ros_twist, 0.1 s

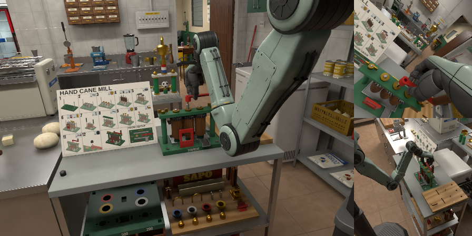R 573 -190 209, 0 -8 -100, 88 -47 4, 12, tips 20 42 148, 31 73 149, 8 73 149, -14 52 67. Camera -122 492 515, 71 -59 -39, -66 -75 -5

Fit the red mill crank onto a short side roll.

twist: {linear: {x: -0.006, y: 0.001, z: -0.026}, angular: {x: 0.00, y: 0.00, z: 0.00}}
gripper: {position: 0.000}
thumb: {thumb_x: 0.000, thumb_y: 0.000, thumb_z: 0.000}
index: {index_x: 0.000, index_y: 0.000, index_z: 0.000}
middle: {middle_x: 0.000, middle_y: 0.000, middle_z: 0.000}
ring: {ring_x: 0.000, ring_y: 0.000, ring_z: 0.000}
